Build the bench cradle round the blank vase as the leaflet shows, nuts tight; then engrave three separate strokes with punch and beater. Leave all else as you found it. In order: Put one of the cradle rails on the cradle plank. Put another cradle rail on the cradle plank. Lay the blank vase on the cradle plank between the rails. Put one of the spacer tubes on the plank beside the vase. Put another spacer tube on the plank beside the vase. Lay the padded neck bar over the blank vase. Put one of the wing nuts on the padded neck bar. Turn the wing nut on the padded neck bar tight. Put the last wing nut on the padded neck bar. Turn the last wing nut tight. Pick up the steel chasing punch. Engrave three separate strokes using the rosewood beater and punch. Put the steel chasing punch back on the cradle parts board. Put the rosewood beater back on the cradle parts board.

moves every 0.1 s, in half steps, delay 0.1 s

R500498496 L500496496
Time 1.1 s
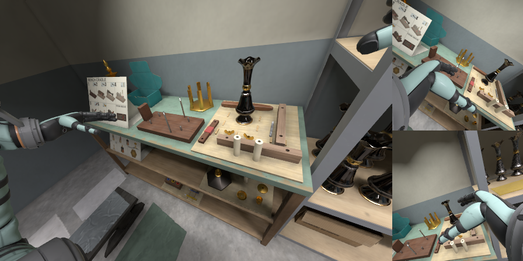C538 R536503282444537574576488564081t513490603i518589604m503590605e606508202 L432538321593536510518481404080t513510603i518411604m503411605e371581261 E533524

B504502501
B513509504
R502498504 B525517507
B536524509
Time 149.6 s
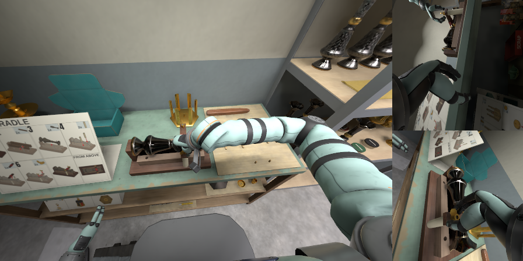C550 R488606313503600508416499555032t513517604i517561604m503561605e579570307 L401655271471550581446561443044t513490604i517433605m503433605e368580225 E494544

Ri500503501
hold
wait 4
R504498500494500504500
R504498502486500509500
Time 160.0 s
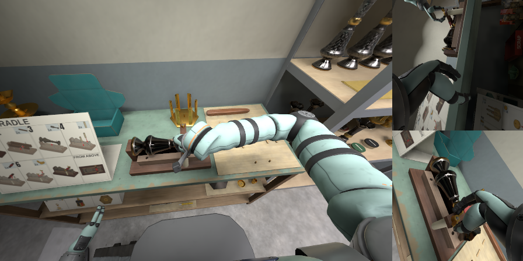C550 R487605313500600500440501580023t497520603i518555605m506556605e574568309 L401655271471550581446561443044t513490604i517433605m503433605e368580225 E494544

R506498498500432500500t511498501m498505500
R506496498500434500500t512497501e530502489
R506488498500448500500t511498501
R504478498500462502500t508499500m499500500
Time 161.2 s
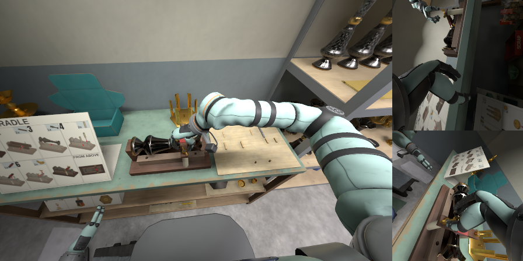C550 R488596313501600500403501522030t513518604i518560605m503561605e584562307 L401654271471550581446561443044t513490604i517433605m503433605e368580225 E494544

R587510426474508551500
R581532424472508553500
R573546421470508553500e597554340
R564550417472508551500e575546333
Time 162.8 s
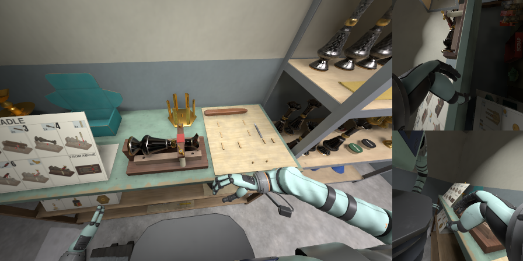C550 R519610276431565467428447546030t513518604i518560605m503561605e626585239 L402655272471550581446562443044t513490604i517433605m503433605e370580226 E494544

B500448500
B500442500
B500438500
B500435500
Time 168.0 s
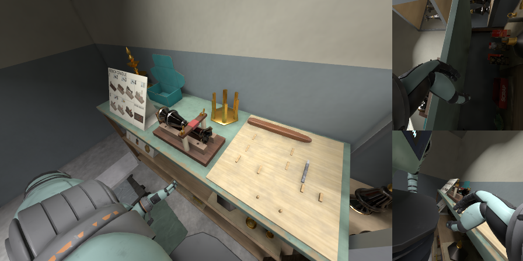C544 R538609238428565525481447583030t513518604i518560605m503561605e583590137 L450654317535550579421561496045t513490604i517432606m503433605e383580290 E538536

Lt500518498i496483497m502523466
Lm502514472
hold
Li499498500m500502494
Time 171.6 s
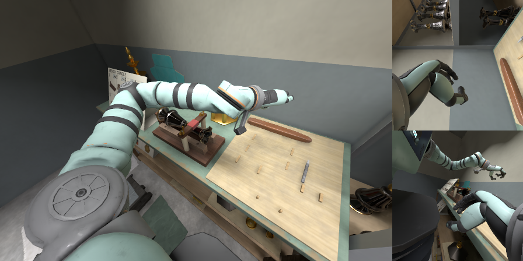C544 R537609238428565524481447583030t513518604i518560605m503561605e583590137 L556565336538567563408533521011t514477590i514443591m505463563e449544340 E538536

L584566443476516547500
L576572443473518543500
L566578446471522539500
L558584446467528533500
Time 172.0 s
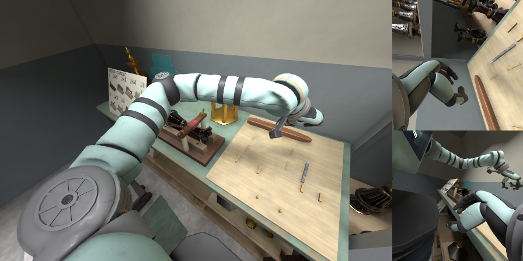C544 R537609238428565524481447583030t513518604i518560605m503561605e583590137 L574581324516587546404503528011t514477590i514443591m505463563e475541336 E538536

L544590446465532527500
L530594449463534519500
L520594453459536515500
L513586460460534511500
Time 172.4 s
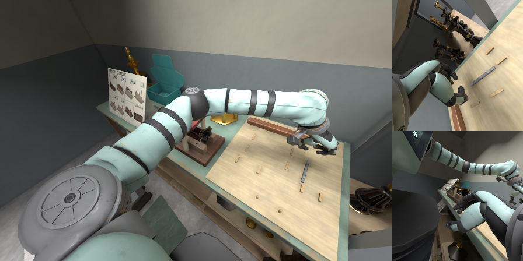C544 R537609238428565525481447583030t513518604i518560605m503561605e582589137 L584601312504598520414493550011t514477590i514443591m505463563e491553329 E538536

L505552474476522505500
L500516490
hold
hold
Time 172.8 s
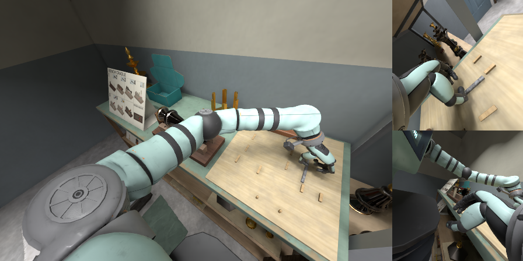C544 R537609238428565524481447583030t513518604i518560605m503561605e582589137 L586614306500600500424500565011t514477590i514443591m505463563e497564322 E538536

hold
hold
L496498502
hold
hold
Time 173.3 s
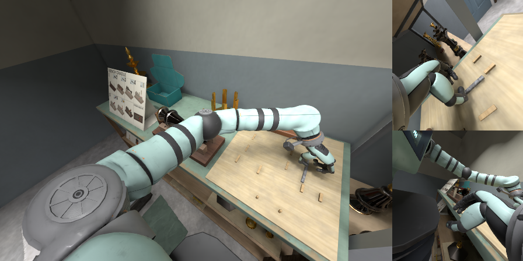C544 R537609238428565525481447583030t513518604i518560605m503561605e582590137 L586614306500600500424500565011t514477590i514443591m505463563e497564322 E538536

L496496500
hold
hold
L498520502
L496542504
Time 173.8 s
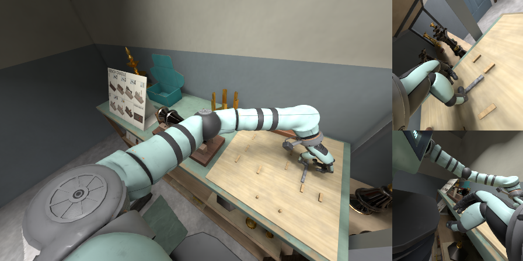C544 R537609238428565525481447583030t513518604i518560605m503561605e583590137 L586615307500600501424500565011t514477590i514443591m505463563e497564322 E538536

L496544502
L498534500
L498518498
hold
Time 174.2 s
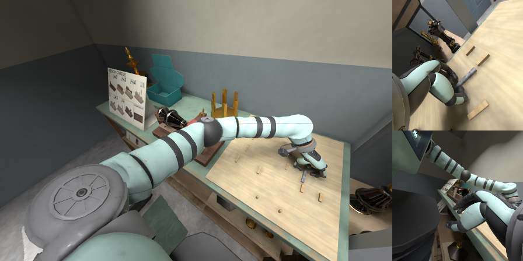C544 R537609238428565525481447583030t513518604i518560605m503561605e583590137 L586624307500600500424500565011t514477590i514443591m505463563e498570320 E538536

L496498500
Li500500501
Lt500498500i500502501
Lt500495500i500504500
Li500505500
Li500505500
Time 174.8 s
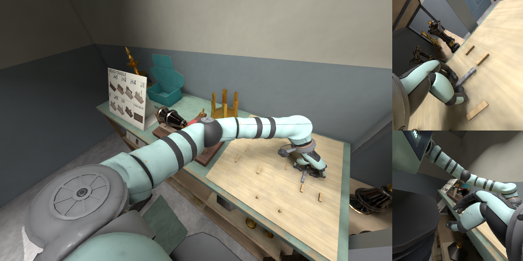C544 R537609238428565525481447583030t513518604i518560605m503561605e583590137 L586624307500600500424500565009t514476590i515445591m505463563e498570320 E538536

Li500504500
Li500504501
Lt500499500i500504501
Lt500498500i500504501
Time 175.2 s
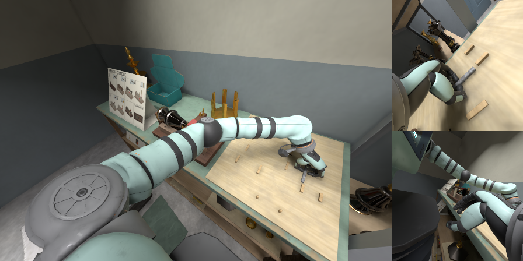C544 R537609238428565525481447583030t513518604i518560605m503561605e583590137 L586624307500600500424500565003t514472590i515450591m505463563e498570320 E538536

Lt500497500i500505500
Lt500500499i500501499m500500499
L496500500t501498498i501502498m500500498
Lt501496498i501503498m500500497
hold
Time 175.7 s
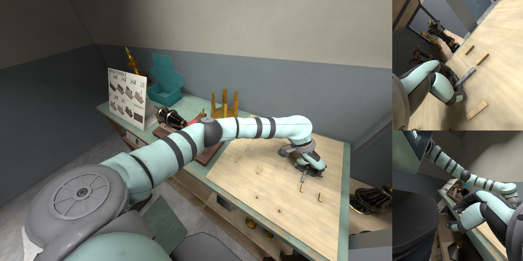C544 R537609238428565525481447583030t513518604i518560605m503561605e583590137 L586624307500600500424500565001t515472590i516453591m505463562e498570320 E538536

Li500504499m500500497
Lm500500497
Lt500496499
Lm500500497
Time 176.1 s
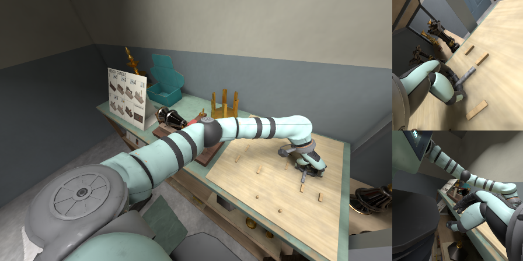C544 R537609238428565525481447583030t513518604i518560605m503561605e583590137 L586624307500600500424500565000t515471590i516453591m505463558e498570320 E538536

Lt500494498i501505498
L498496500t501489495i502510495m500500498
L498492500t502484491i503514491m500499498
L498486500i503515490
L496482498t502484491i503516490m500499498
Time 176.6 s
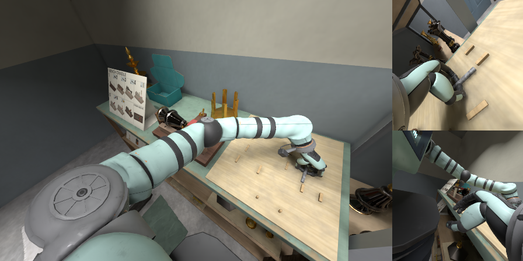C544 R537609238428565525481447583030t513518604i518560605m503561605e583590137 L586624307500600501424500565000t515470590i516453592m505463555e498570320 E538536

L496478498
L500468498498498498500
L510440492492486496500m500500499
L521414485486474496500
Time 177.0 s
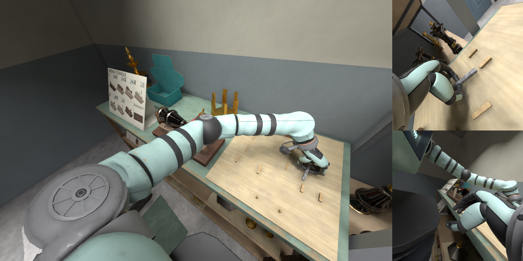C544 R537609238428565525481447583030t513518604i518560605m503561605e583590137 L586619307501600500423500564000t514469590i516454592m505462553e497568321 E538536

L527402481482470497500
L525400481482470495500
L515404483482470493500e494454514
L505410484480472491500e485456519
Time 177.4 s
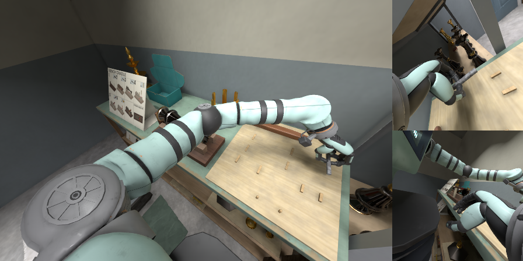C544 R537609238428564525481447583030t513518604i518560605m503561605e582590137 L592599303505599489412510546000t514469590i516454592m505462553e498559323 E538536

L492418486478474489500
L480424489478474489500
L468432489476476487500
L456440490475480485500
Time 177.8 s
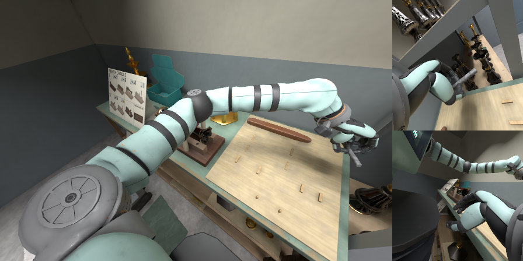C544 R537610238428565525481447583030t513518604i518560605m503561605e582590137 L592581299516595475405522523000t514469590i516454592m505462553e491550329 E538536

L444450494475482483500
L434458494473482483500
L424466497473484481500
L418472499473486481500
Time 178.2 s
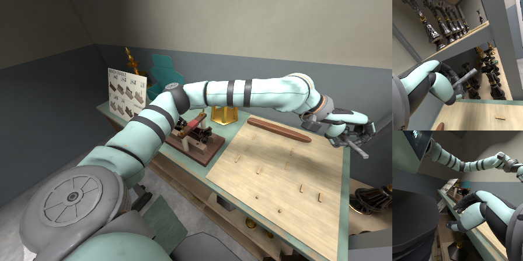C544 R537610238428564525481447583030t513518604i518560605m503561605e582590137 L581570297533586462407537503000t514469590i516454592m505462553e475548336 E538536

L418476501471486483500
L422482503471484485500
L428486509472484489500
L434488512470484491500
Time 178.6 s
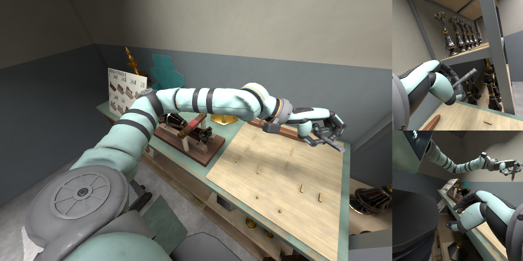C544 R537609238428565525481447583030t513518604i518560605m503561605e583590137 L565564297550571451414548483000t514469590i516454592m505462553e455553340 E538536

L441490516468484493500
L447494520468484497500t504485492i503516489
L451496522468484499500
L455498526468484501500
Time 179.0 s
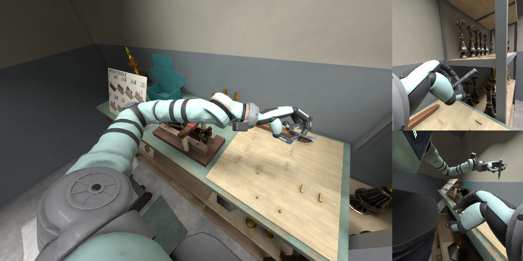C544 R537609238428565525481447583030t513518604i518560605m503561605e583590137 L552561300560556443420546461000t514469590i516454592m505462553e438562338 E538536

L461500527468484503500
L465500529468484505500
L469502529468484505500
L471502531468484505500
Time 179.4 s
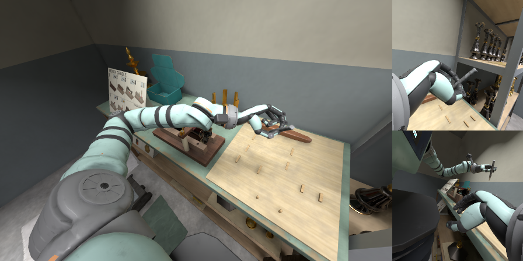C544 R538610238428565525481447583030t513518604i518560605m503561605e583590137 L543561306567542438426532442000t514470590i516454592m505462553e426565334 E538536

L471502531468484507500
L471502529468486507500
L471502529468486507500
L475502527472486507500
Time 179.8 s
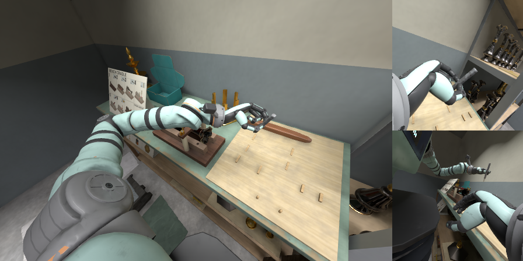C544 R538610238428565525481447583030t513518604i518560605m503561605e583590137 L537561313572530438432512428000t515470590i516454592m505462553e417566331 E538536

L485500515484492505500
L494498504
hold
L500496498500500500500
